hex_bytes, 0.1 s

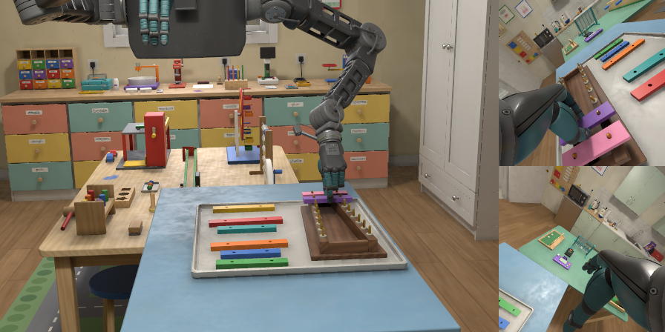R -170 57 1291, 0 100 0, 6 0 -100, 96, tips 15 -12 123, 21 106 124, 4 106 125, -13 107 122. L 195 486 1620, 1 100 -1, -7 1 100, 11, tips 15 -29 125, 15 -65 126, 7 -45 62, -10 -43 56. Camera 555, -1 24 97, 100 2 0

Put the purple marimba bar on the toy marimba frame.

8008008008008008000008008008008008008008008008008008008007FD7FA7E1800800800FFF7FF8428137F97BA813800800800800800800
